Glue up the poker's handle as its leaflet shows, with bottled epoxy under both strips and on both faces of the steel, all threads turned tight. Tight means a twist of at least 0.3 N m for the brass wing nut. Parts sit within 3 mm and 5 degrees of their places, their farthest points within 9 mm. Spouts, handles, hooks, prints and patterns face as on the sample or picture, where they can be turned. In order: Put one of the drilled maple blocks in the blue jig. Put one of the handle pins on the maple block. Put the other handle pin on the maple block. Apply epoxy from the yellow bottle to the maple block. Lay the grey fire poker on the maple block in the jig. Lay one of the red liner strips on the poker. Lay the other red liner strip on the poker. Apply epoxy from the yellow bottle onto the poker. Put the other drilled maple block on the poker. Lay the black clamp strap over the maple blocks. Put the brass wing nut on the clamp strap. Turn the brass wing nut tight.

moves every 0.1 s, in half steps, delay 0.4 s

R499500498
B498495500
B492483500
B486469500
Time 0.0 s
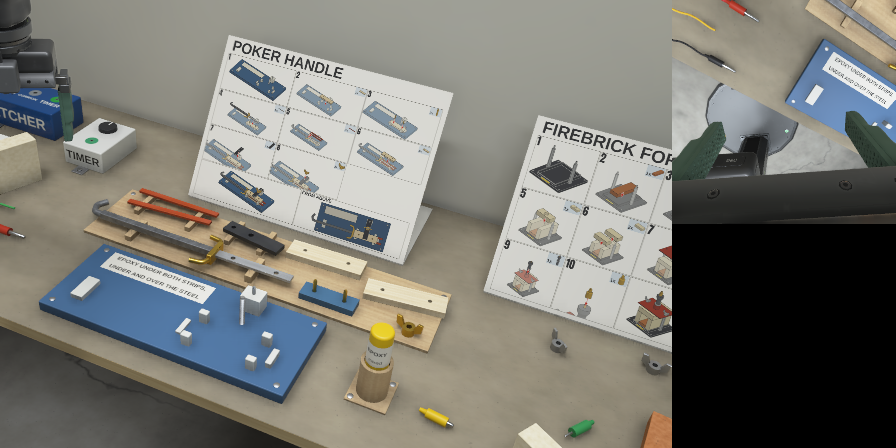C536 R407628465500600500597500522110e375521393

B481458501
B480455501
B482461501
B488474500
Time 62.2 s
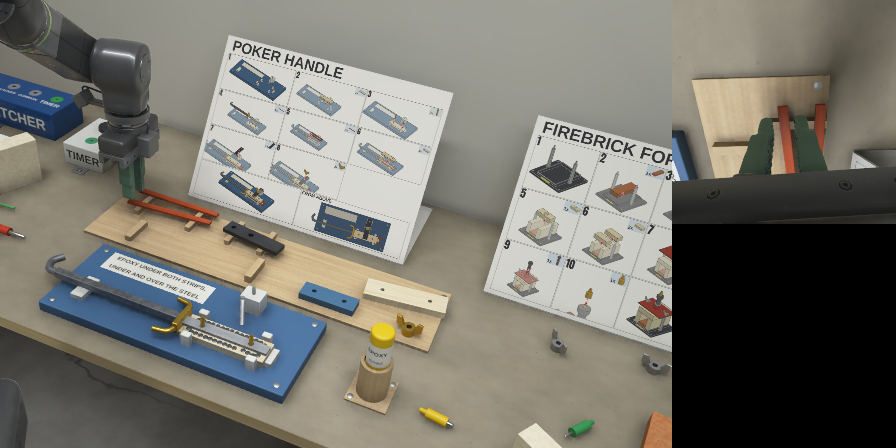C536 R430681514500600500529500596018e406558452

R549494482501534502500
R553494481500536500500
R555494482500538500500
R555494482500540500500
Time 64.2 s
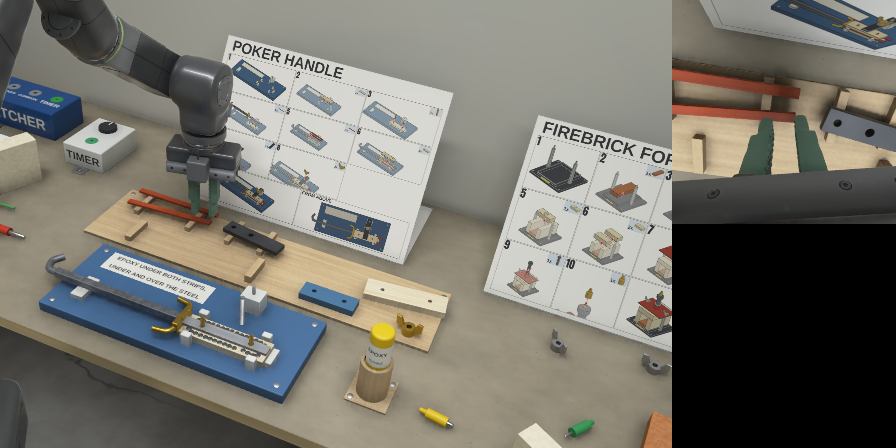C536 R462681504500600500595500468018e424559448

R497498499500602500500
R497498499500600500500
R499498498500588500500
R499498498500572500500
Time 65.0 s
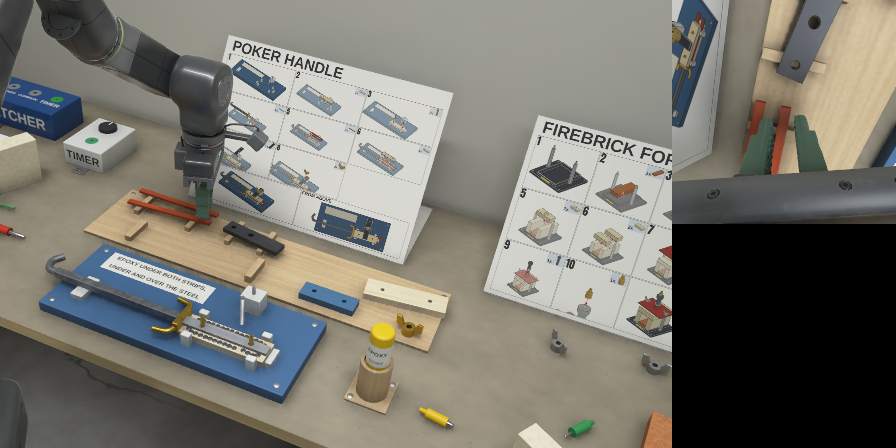C536 R462681504500600500477500403018e424559448

R482496504500488500500
R463494509500474500500
R447494513500466500500
R443494514502462499500
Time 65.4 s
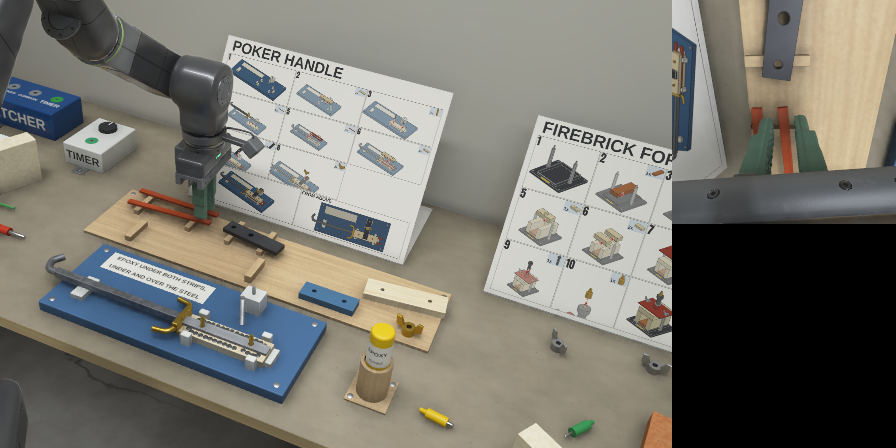C536 R462681504500600500470500405018e424559448

R443494514502462499500
R443494514500462500500
R443494514500462500500
R444494516500460500500
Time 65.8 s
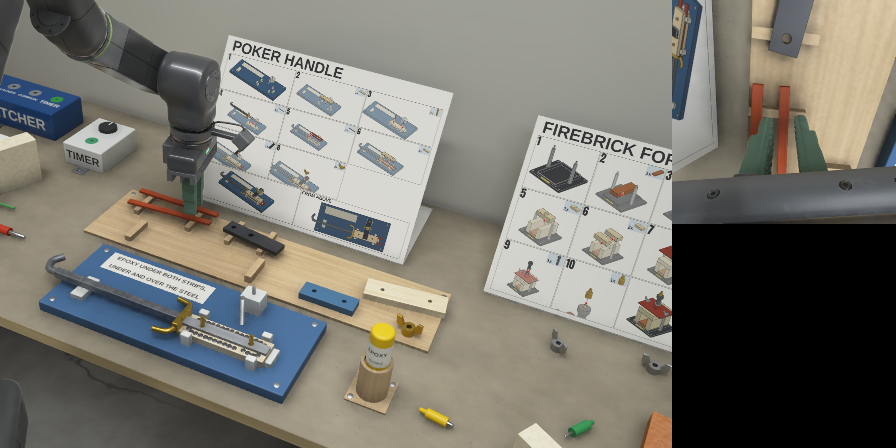C536 R453680507500600500492500400018e419557449

R443496514500460500500
R443500514500462500500
R453504511500470500500
R465508509500472500500
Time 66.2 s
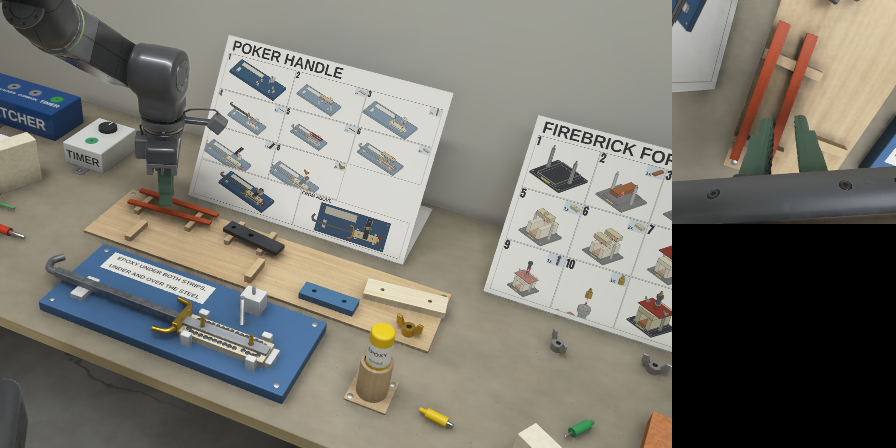C536 R443679510500600500517500401018e412557450

R481506505501458502500
R494502500501438502500
R499498498500420500500
R499498498500406500500
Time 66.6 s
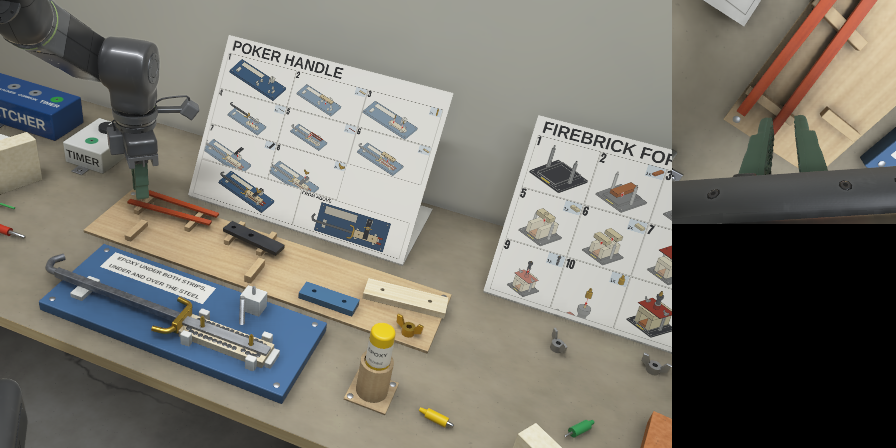C536 R432680514500600500541500409018e406557452

R499498498500400500500
R499500496502400499500
R499498496502400499500
R499498498500398500500
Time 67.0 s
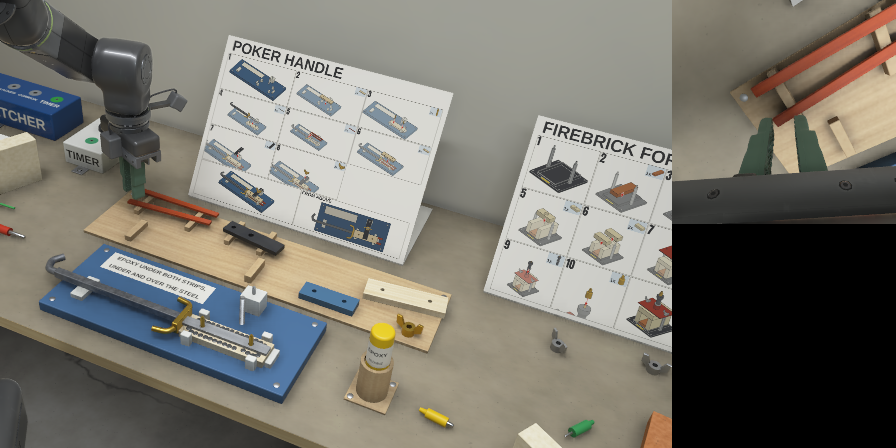C536 R430681514500600500580500440018e406558452

R500498500500398500500
R499498498500398500500
R499498498500400500500
R499498498500402500500
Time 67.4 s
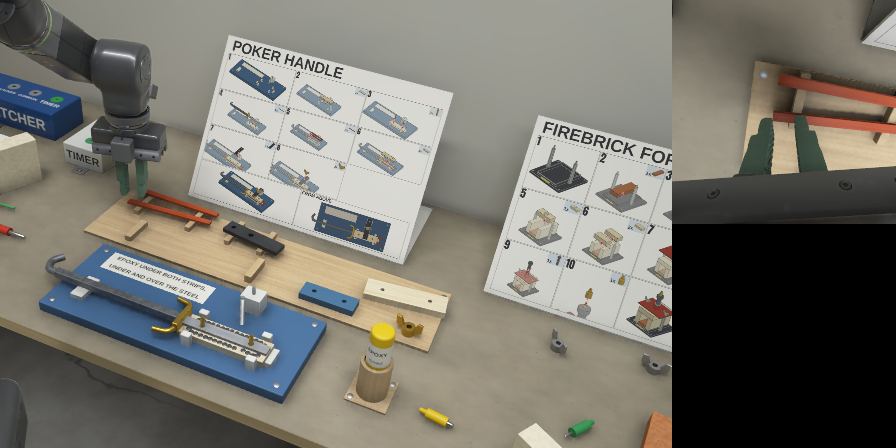C536 R430681514500600500600500509018e406558452

R499498498502410499500
R499498496502426499500
R499498496500458500500
R499498498500484500500
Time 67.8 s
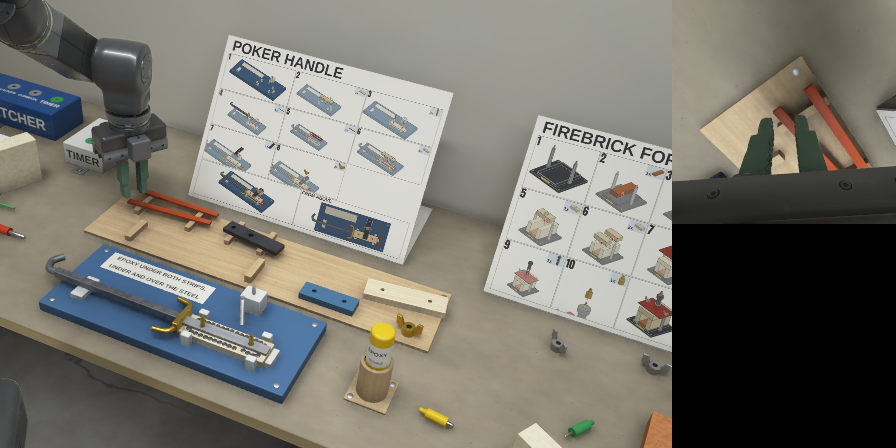C536 R431681514500600500568501574018e406558452

hold
hold
R499510498
R499522498
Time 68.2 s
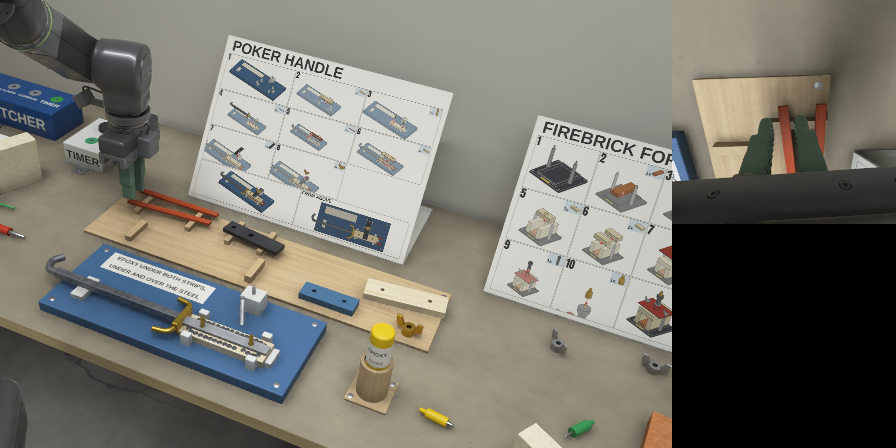C536 R431681514500600500530500595018e406558452

R499526496
R499520496
R499510498
hold
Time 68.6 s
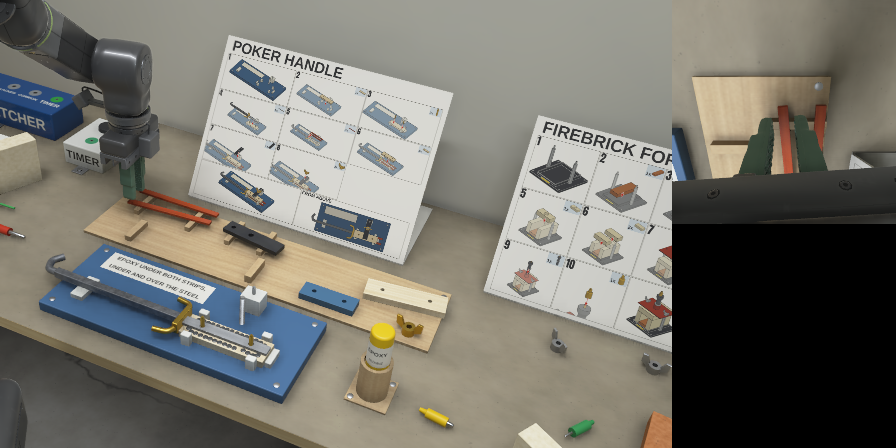C536 R431682514500600500529500596018e406559453

hold
hold
R497500499500500500481
hold
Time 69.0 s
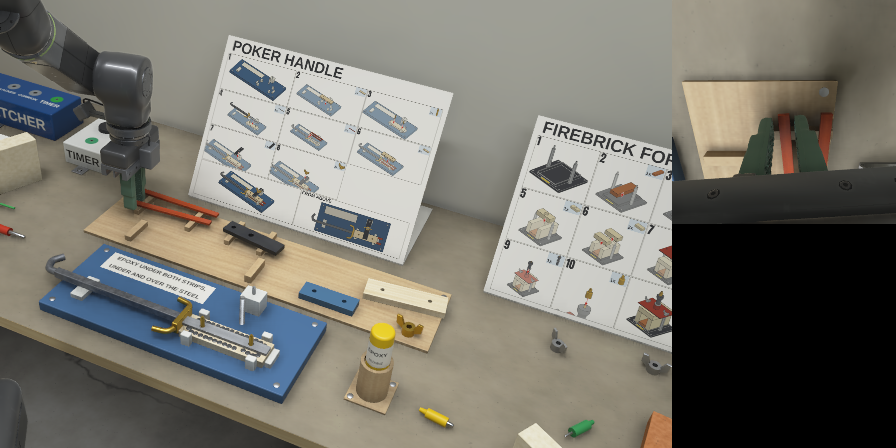C536 R431686514500600500529500596018e406561454

R499498498
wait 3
R499488496
R499470496500502500500
R504448492500508500500
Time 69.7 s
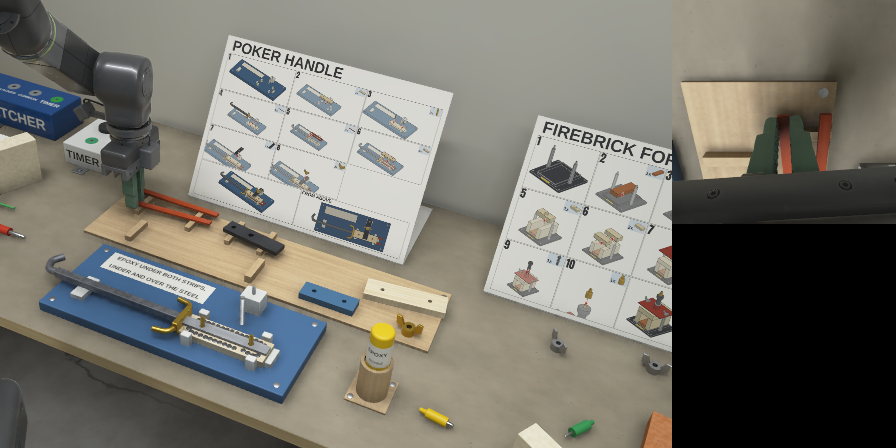C536 R431686514500600500529500596009e406561454

R511432483500518500500
R519436472500526500500
R525452463500534500500
R526470461500538500500
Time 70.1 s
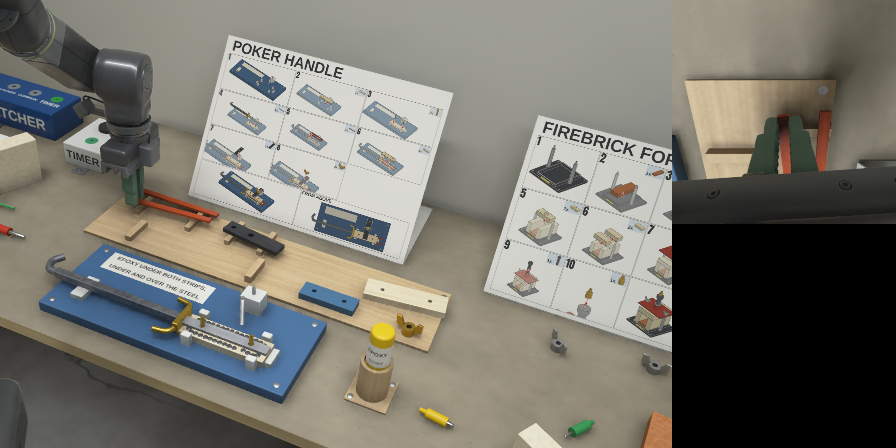C536 R431682514500600500530500595009e406557452

R527480462499538498500
R527488462499538498500
R526494461500538500500
R526496461500538500500
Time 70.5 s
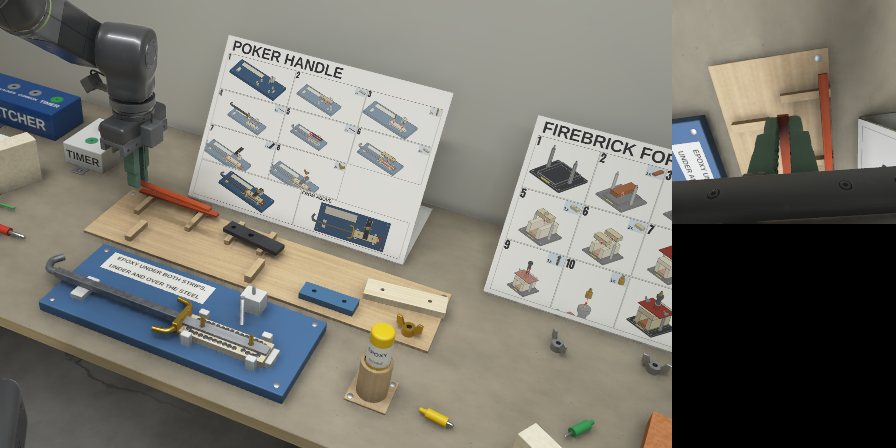C536 R435671508499600500550500587009e408549444

R526496461500538500500
R527498462500538500500
R527498462500538500500
R526498461500538500500
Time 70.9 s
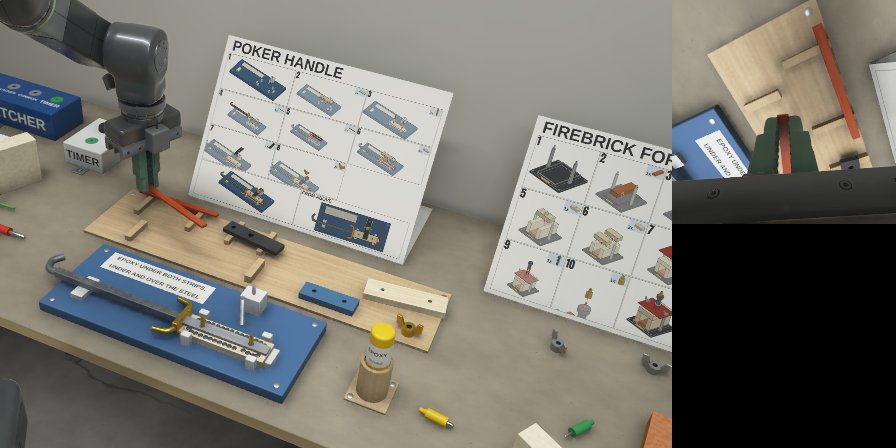C536 R441669500500600500572500569009e411546439

R526498461500538500500
R526500461498538501500
R526498461499538498500
R526498461499538498500
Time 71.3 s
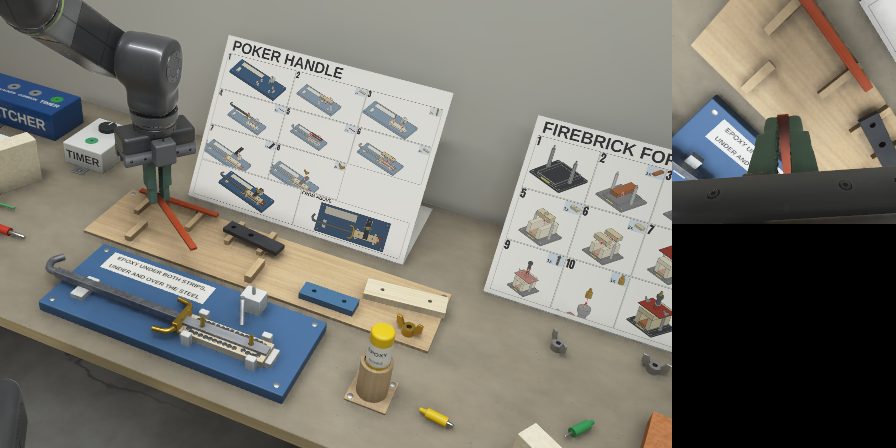C536 R447669492500600500589500547009e414543435

R526498461500538500500
R526498461500538500500
R526498461500538500500
R526498461500538500500
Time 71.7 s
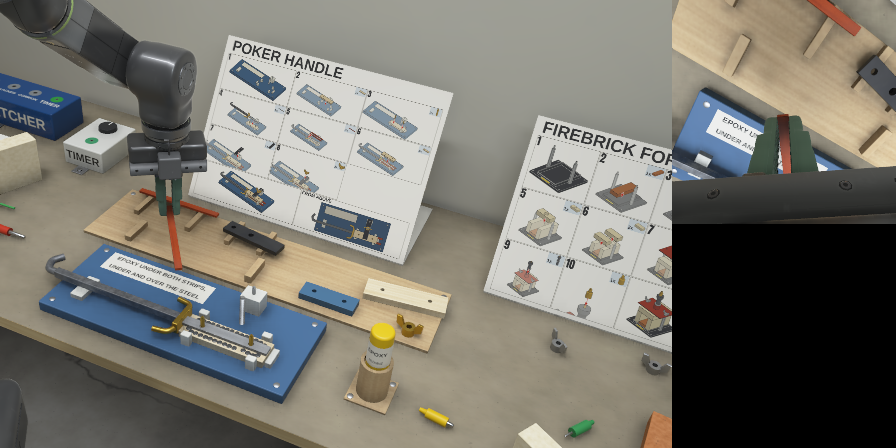C536 R452669484500600500598500520009e417542432

R527498462500538500500
R527498462500536500500
R526498461499538498500
R526498461499538498500
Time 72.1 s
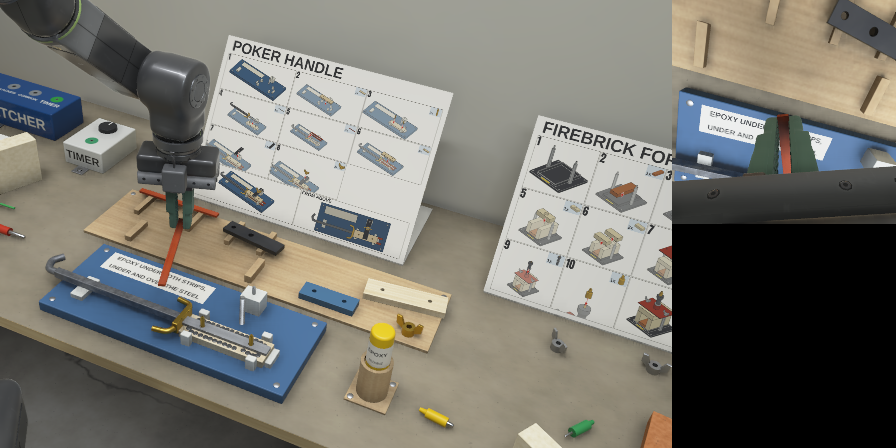C536 R458669476500600500600500492009e421540428

R526498461500538500500
R526500461500538500500
R527498462500538500500
R527498462500538500500
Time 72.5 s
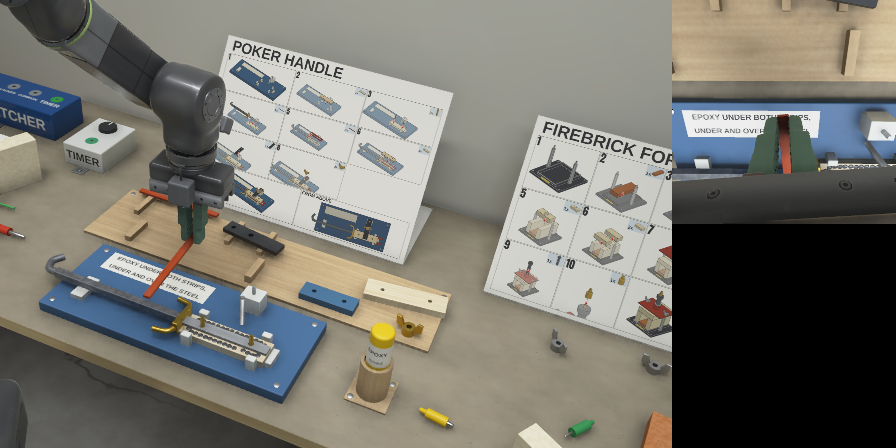C536 R465669467500600500592500461009e424539425

R526498461500538500500
R524500461500538500500
R526498461499538498500
R527498462499538498500
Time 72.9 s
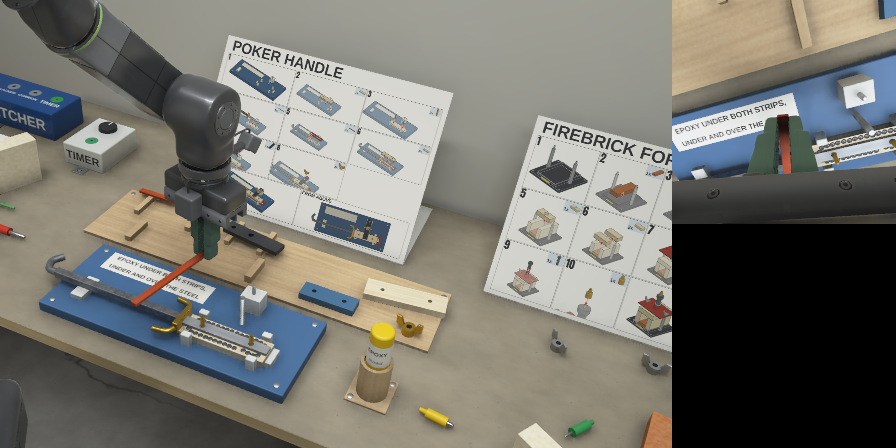C536 R470669460500600500580500440009e427538421

R527498462500538500500
R527500462500538500500
R526500461500538500500
R524498461500538500500
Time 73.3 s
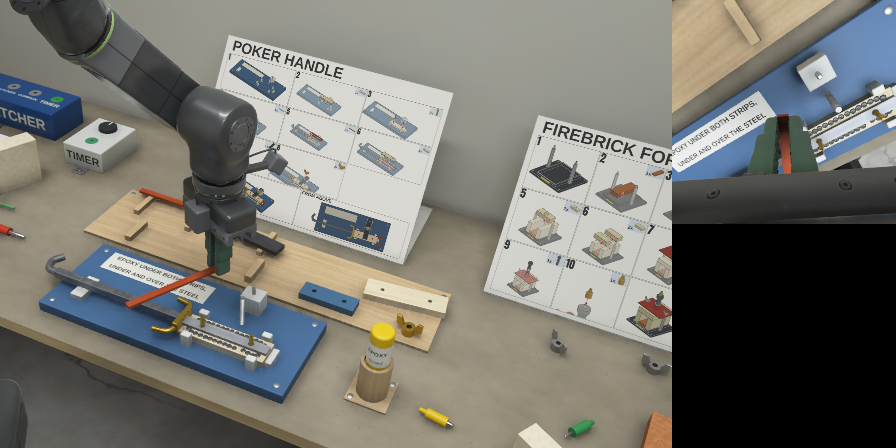C536 R476669452500600500559500420009e431537417

R525498463500538500500
R527498462499536498500
R527500462499538498500
R527500462500538500500
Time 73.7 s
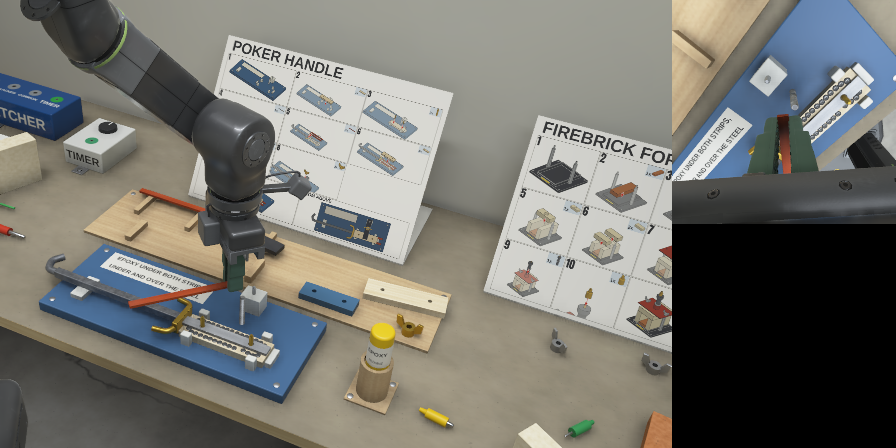C536 R482669444500600500535500406009e434537414

R527502462500538500500
R527506462500538500500
R525510463500538500500
R525518463500538500500
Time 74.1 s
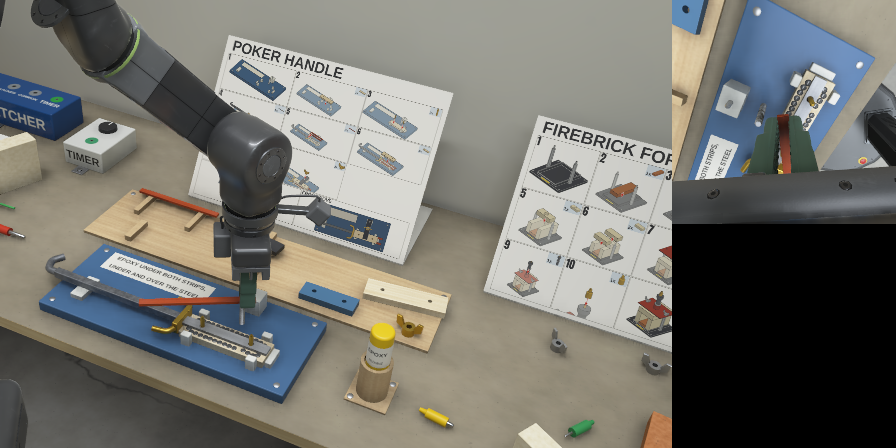C536 R487669436500600500507500400009e438537410

R525530463500536500500
R519540472499528498500
R510538486499516498500
R500528496
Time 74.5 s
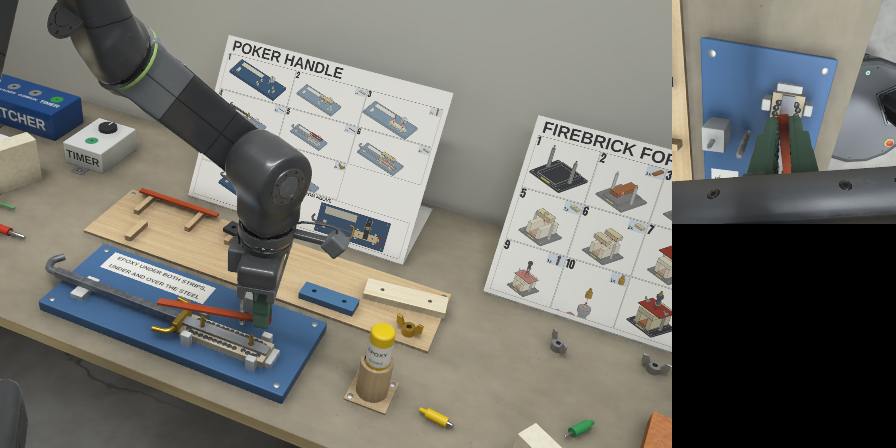C536 R493671429500600500479500402009e443538408

R499512498
R499502498500500500500
hold
hold
